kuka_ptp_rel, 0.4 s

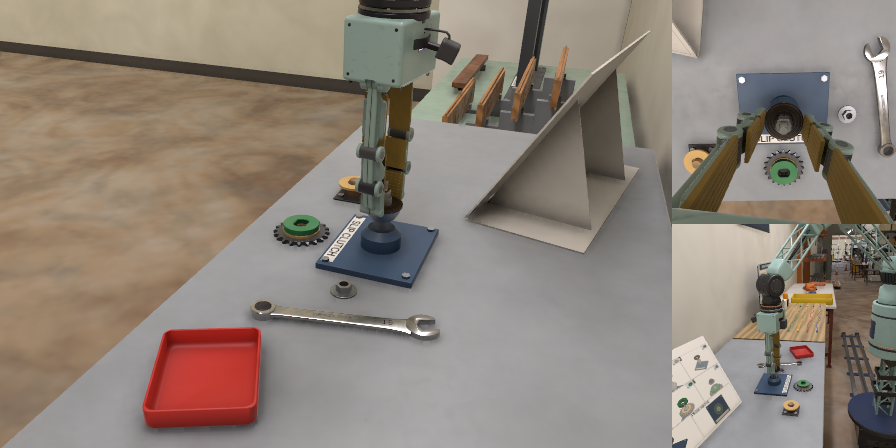R joints -46 56 80 0 44 56, 675 659 100, 0 0 -100, -18 -98 0, 56. Torso joints 229. Camera 874 -124 457, -29 84 -46, 94 33 2

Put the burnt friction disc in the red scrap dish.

PTP_REL {A1 -0.01, A2 -1.43, A3 -0.16, A4 -0.01, A5 1.59, A6 0.01}
GRIP(45.5)
